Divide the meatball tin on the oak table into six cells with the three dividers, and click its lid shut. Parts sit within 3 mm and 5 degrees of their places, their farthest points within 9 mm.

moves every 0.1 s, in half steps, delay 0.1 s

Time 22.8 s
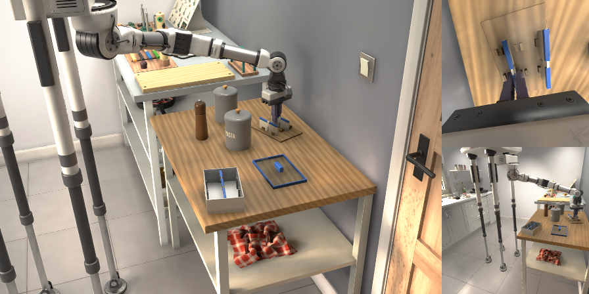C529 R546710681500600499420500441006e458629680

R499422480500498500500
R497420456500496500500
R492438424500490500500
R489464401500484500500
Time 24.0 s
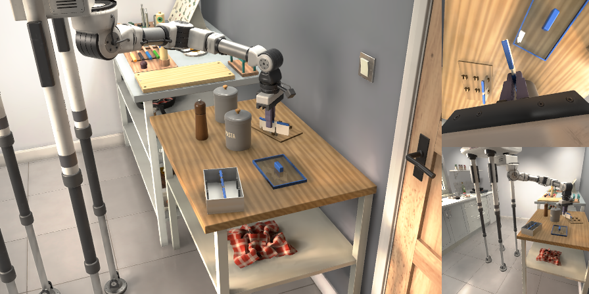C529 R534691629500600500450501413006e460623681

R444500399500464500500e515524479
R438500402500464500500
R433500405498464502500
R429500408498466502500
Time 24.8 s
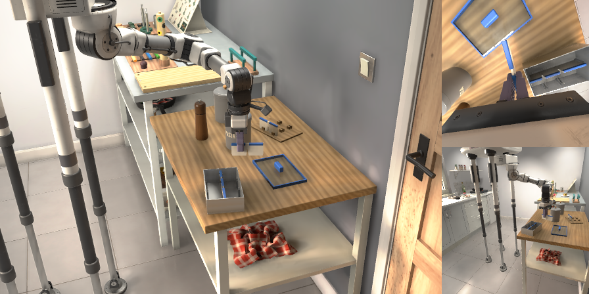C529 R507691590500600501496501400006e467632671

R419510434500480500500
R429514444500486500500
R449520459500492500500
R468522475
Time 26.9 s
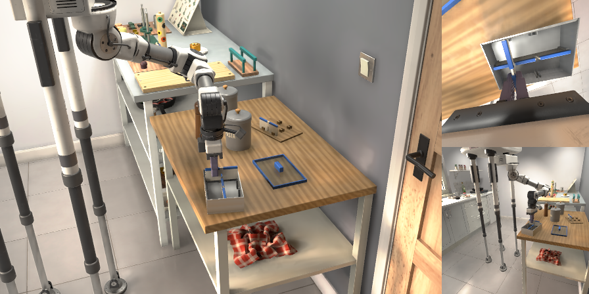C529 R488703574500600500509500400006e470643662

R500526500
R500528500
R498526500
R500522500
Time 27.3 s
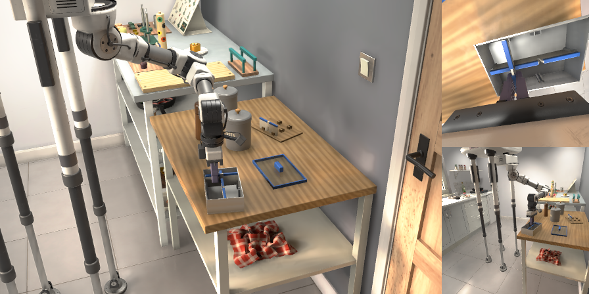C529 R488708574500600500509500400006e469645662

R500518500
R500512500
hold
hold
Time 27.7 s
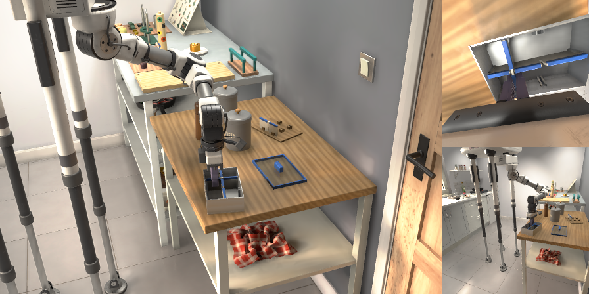C529 R488711574500600500509500400006e468646662

hold
hold
hold
R500504500500500500518
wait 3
R500498500
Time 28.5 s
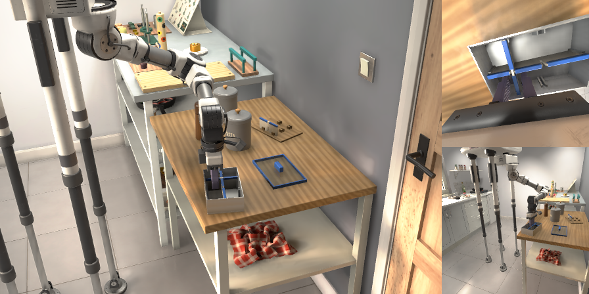C529 R488712574499600500509500400024e468647661

hold
hold
hold
R500474500
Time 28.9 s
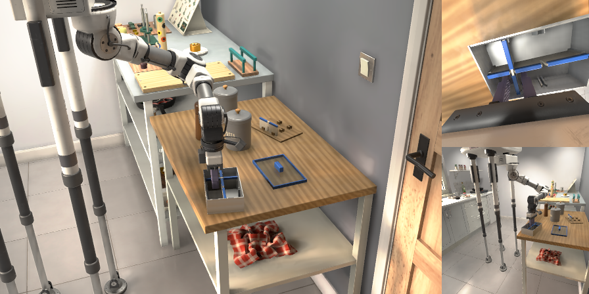C529 R488711574499600500509500400024e468646662

R502448502e505488503
R517428507
R535426517500502500500
R562442533500508500500
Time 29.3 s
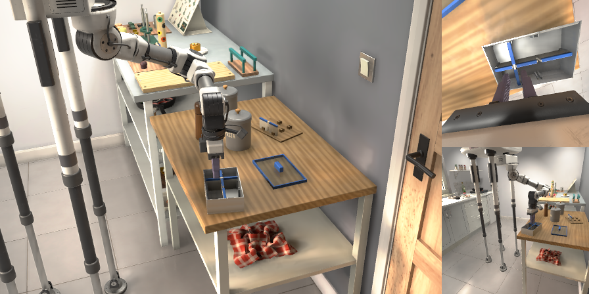C529 R490700575500600500509500400024e469644662

R582464548500514502500
R592482559500520502500
R591492563500524500500e495472521
R587498568500526498500e491478522
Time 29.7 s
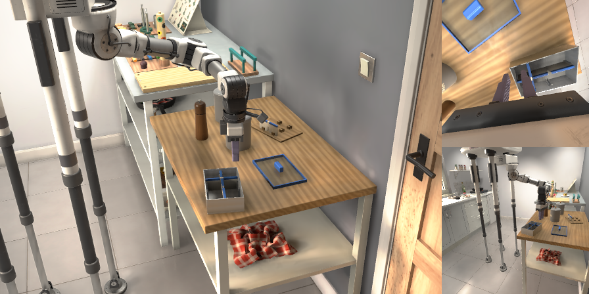C529 R507693585499600499498499400024e471635667

R582500574500530498500e489478522
R577500579502532500500
R570500586502534500500
R562502590500536500500
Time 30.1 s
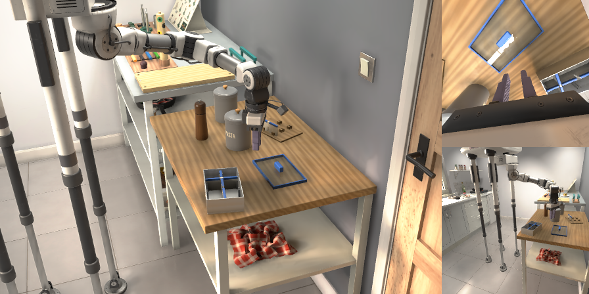C529 R524693601499600500477500403024e469630671

R555500597500538498500
R545500598500538498500
R538500603502538500500
R528500605500536500500e472492527
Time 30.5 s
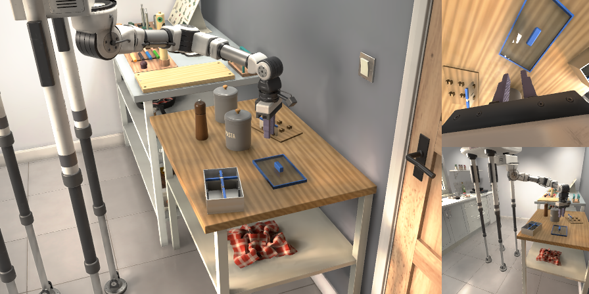C529 R534693621499600499452499412024e465625676

R521500608500534500500
R511500612500532500500
R505500611502530500500
R497502610500526500500
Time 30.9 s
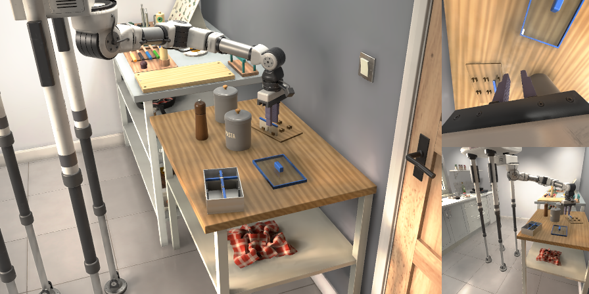C529 R538693644499600499432499426024e459623682

R492506606500524500500
R487508599500518500500
R485512585502514500500
R487516561
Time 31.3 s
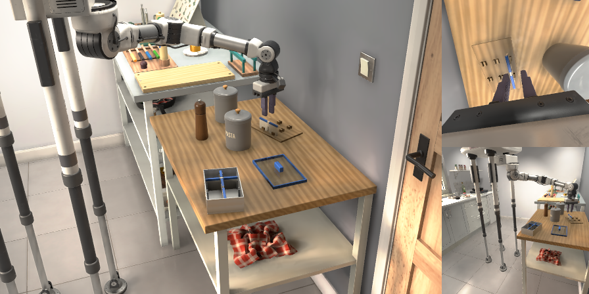C529 R536694665499600499422499438024e451621687

R492518538500504500500
R497512517
hold
hold
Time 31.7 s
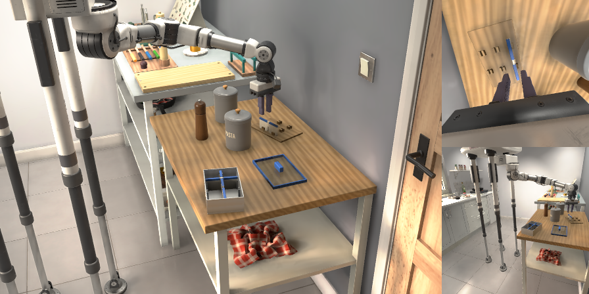C529 R534697672499600499420499440024e447622689

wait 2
R500514500
R500526500
R500538498e499524494
R500544498e501528492
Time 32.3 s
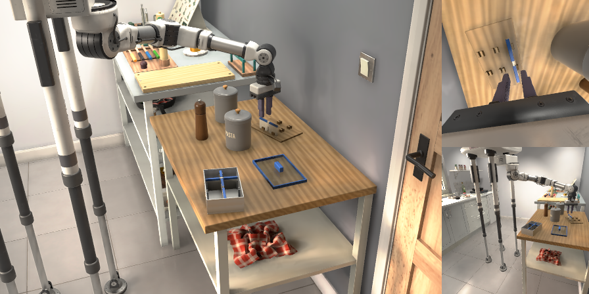C529 R534701672499600499420499440024e448623689

R500542500e503526491
R500534500
R500524500
R500514500
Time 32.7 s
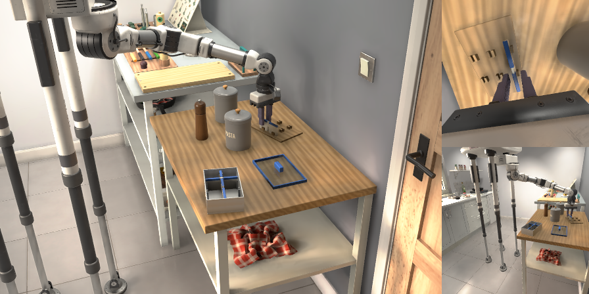C529 R534709672499600499420499440024e448628687

R500506500
hold
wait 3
R498500500502500500476
hold
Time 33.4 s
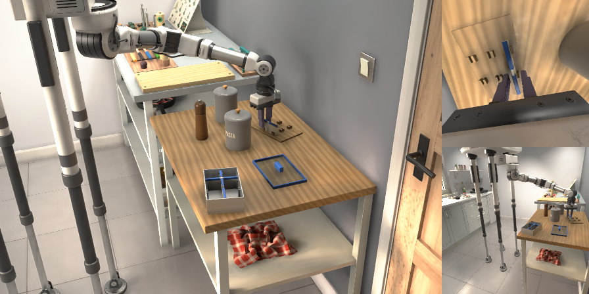C529 R534710672499600499420499440024e448629687

R500500500
hold
hold
hold
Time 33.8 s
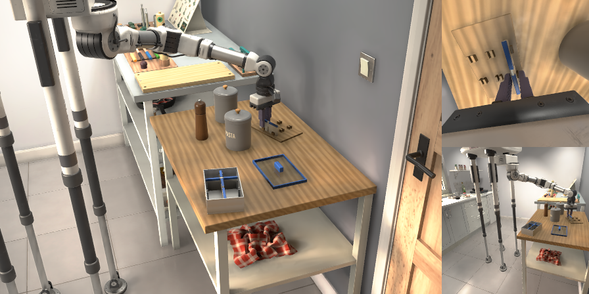C529 R534710672500600500420500440009e448629687

hold
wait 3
R500474500
R500448498
R499424482
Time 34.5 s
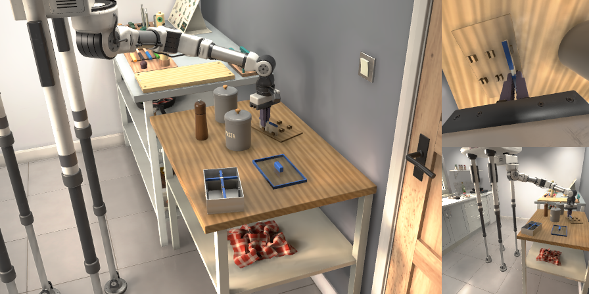C529 R534708672500600500420500440006e448628687

R498420460
R493438430
R489462405
R485484391
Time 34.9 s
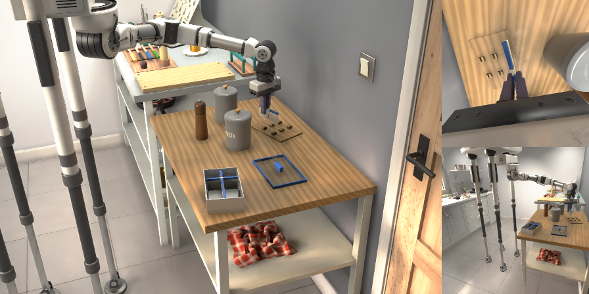C529 R533693664500600500420500440006e448621689

R481494390
R477500388498496500500e524516482
R475500389498492498500
R471500391500484498500
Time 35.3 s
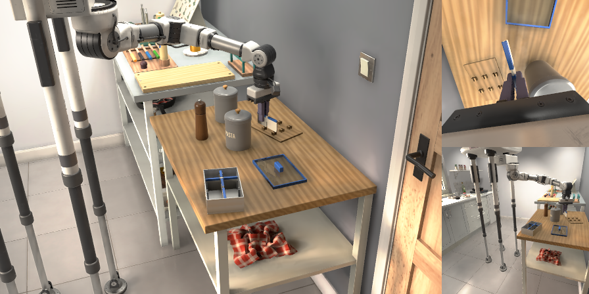C529 R530691641499600500421500439006e453621686

R467500394500474500500
R463500392500466500500
R459500393498460500500
R456500398500456500500
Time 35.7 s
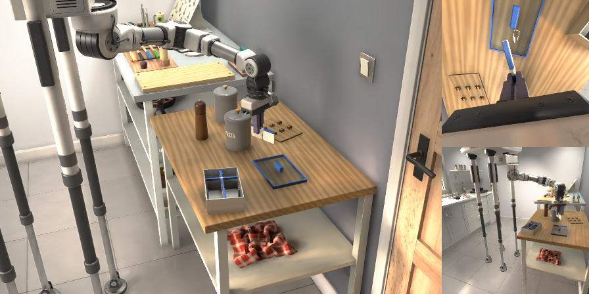C529 R523691619500600501432501427006e459624681

R454500398500452500500
R450500398498452500500e534534456
R446500401498452500500e531538455
R443500404498452500500
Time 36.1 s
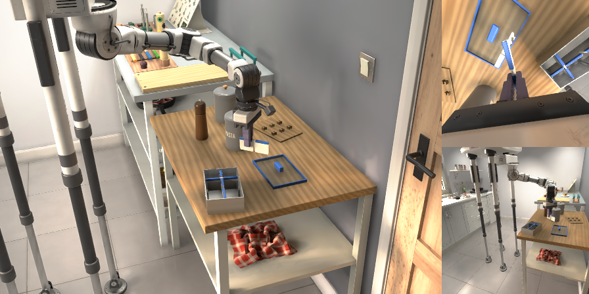C529 R514691597500600501459501409006e467629673

R441500404500454500500
R437502406500456502500
R435504409498462502500
R441508420498468500500
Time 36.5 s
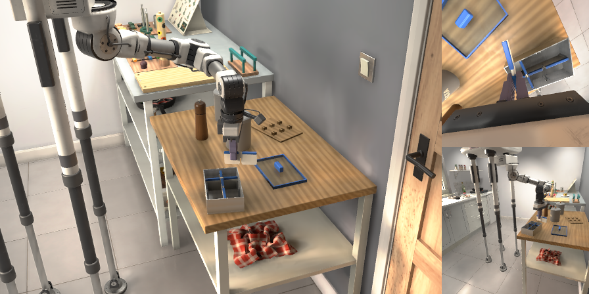C529 R502691577499600501491501400006e474636662

R447514431500476500500
R462520451500486500500
R475522471500494500500
R488516488
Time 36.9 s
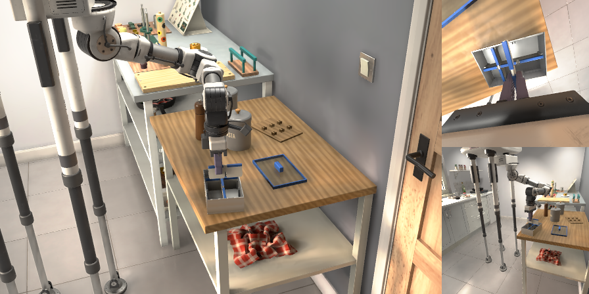C529 R491694563499600501508501400006e479641651

hold
hold
hold
hold
R502504500498500500500
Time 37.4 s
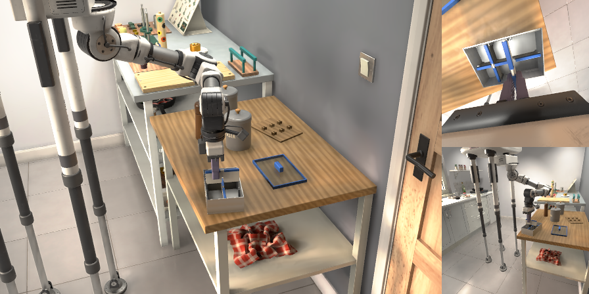C529 R490696561499600501509501400006e479643650

R502510500
R500518500e490514502
R500522500
R500526500
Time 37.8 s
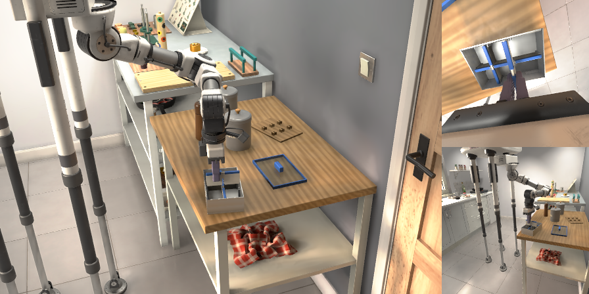C529 R490699561499600500509500400006e478644650

R500526500500500498500
R500524500
R500524500
R500526500
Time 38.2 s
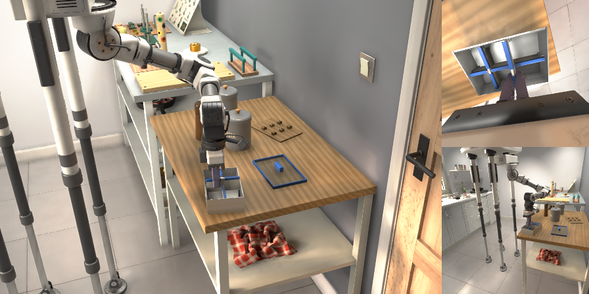C529 R490704561500600499509500400006e476646650

R500528500
R498526500
R500522500
R500516500
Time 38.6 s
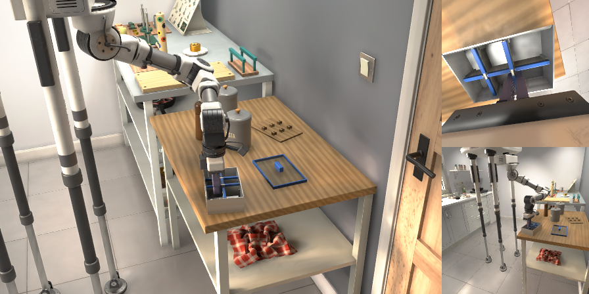C529 R490709561500600499509499400006e475648650

R500510500
R500506500
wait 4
R500504500500500500521
hold
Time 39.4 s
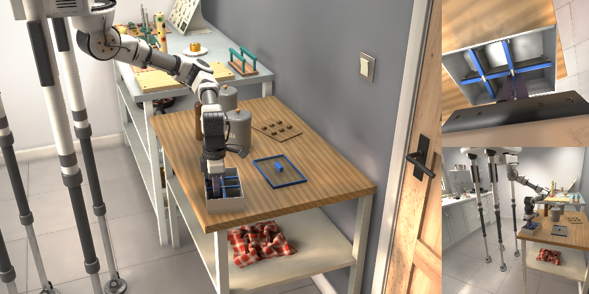C529 R490711561499600499510499400006e475649650

hold
hold
hold
hold
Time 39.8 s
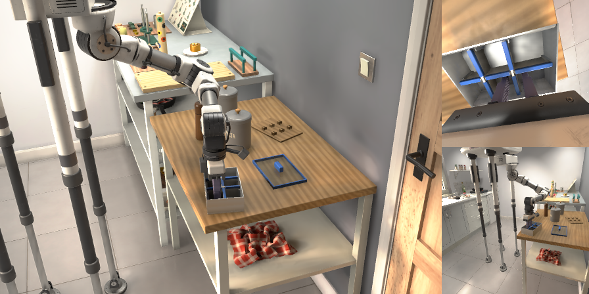C529 R490712561499600499510500400027e475649650

hold
hold
R500476500500500500507
R502450502
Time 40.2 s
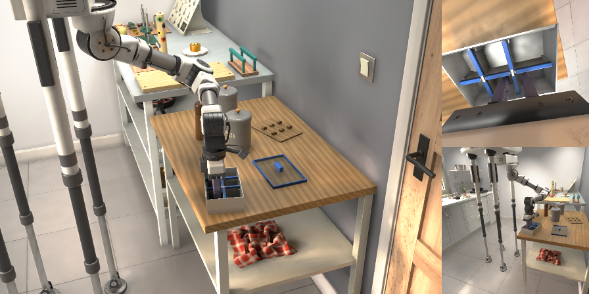C529 R490711561499600499510499400027e475649650

R513428508500504500500
R527422520500512500500
R552438538500528500500e507456529
R571464554500546500500e500456538
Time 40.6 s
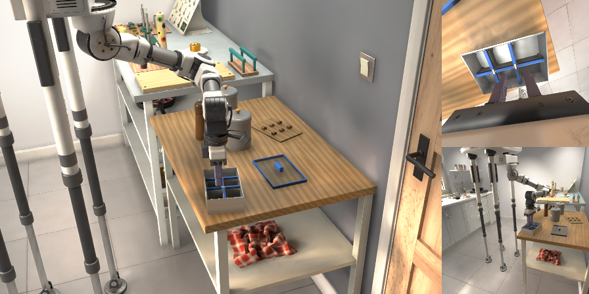C529 R492698563500600499506499400034e477643652

R580484559500560500500e498456537
R578494559502566500500e497458533
R573498554502566500500
R571500552500566500500
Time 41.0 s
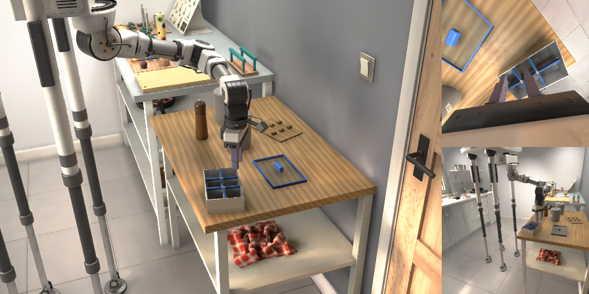C529 R508693574499600500467499405034e477634659

R571500552500568500500
R571502554500568498500
R575504555500566498500
R578508557500564500500
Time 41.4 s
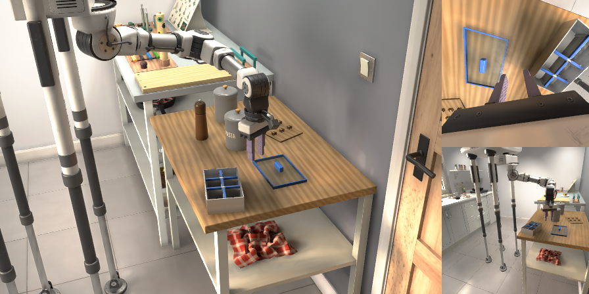C529 R522693585499600500427499431034e477627663

R573516554502554500500e504494497
R562524547502540500500
R541530530500524498500
R523528517
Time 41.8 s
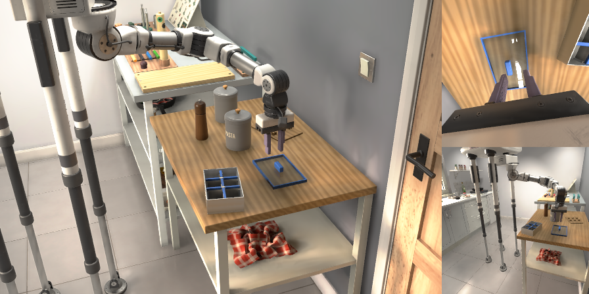C529 R537696597499600500407499463034e478625663

R507518507
hold
hold
hold
